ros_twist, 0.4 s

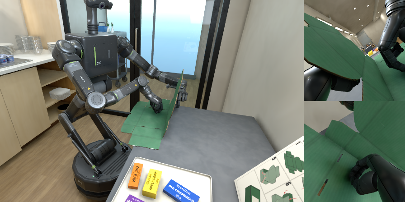R 433 88 13, 1 1 -100, 95 31 1, 0, tips 15 46 119, 22 53 121, 5 54 121, -9 40 59, -21 40 54. L 555 145 69, 24 -67 -70, -25 66 -71, 0, tips 15 -41 124, 24 -50 125, 6 -49 125, -10 -41 61, -22 -41 55. Base. Camera 894 -779 557, -45 78 -43, 85 52 5

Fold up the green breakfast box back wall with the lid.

right_twist: {linear: {x: 0.014, y: 0.005, z: 0.000}, angular: {x: 0.13, y: -0.43, z: 0.01}}
right_gripper: {position: 0.001}
right_thumb: {thumb_x: -0.008, thumb_y: -0.042, thumb_z: 0.026}
right_index: {index_x: 0.006, index_y: 0.012, index_z: 0.012}
right_middle: {middle_x: 0.002, middle_y: 0.006, middle_z: 0.012}
right_ring: {ring_x: 0.000, ring_y: 0.000, ring_z: 0.020}
right_little: {little_x: -0.001, little_y: -0.002, little_z: 0.016}
left_twist: {linear: {x: -0.042, y: -0.023, z: 0.025}, angular: {x: 0.03, y: 0.01, z: -0.03}}
left_gripper: {position: 0.000}
left_thumb: {thumb_x: 0.000, thumb_y: 0.000, thumb_z: 0.000}
left_index: {index_x: 0.000, index_y: 0.000, index_z: 0.000}
left_middle: {middle_x: 0.000, middle_y: 0.000, middle_z: 0.000}
left_ring: {ring_x: 0.000, ring_y: 0.000, ring_z: 0.000}
left_little: {little_x: 0.000, little_y: 0.000, little_z: 0.000}
cmd_vel: {linear: {x: 0.000, y: 0.000}, angular: {z: 0.000}}
